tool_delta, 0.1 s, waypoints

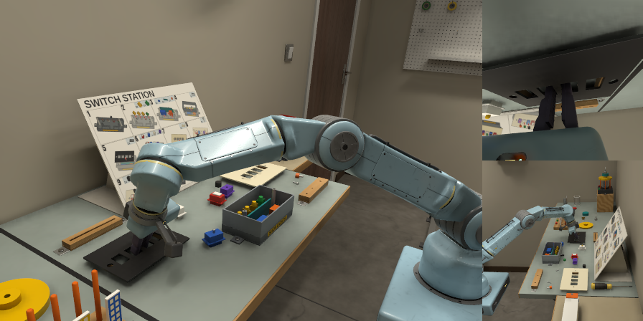R -185 417 611, -29 94 18, -52 1 -85, 10. Camera 437, 2 34 94, 100 -5 0

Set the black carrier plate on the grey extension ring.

R497499489499499501490
